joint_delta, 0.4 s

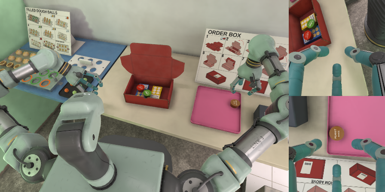R joints 100 50 -90 63 135 -124 0, 572 -439 927, 0 0 -100, 54 84 0, 61, tips 0 -39 147, 33 19 147, -33 19 147. L joints 117 68 -110 109 153 -75 55, 444 237 974, 7 -66 -75, -100 -4 -5, 34, tips 0 25 147, 22 -12 146, -22 -12 146. Torso joints 250. Base. Camera -82 -161 1593, 62 19 -76, 20 -98 -8

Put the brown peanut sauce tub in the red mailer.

R413517523535416596461496t500502500i499499500m502499500 L500500500500500500500501t500500500i501500500m499500500 B500500500
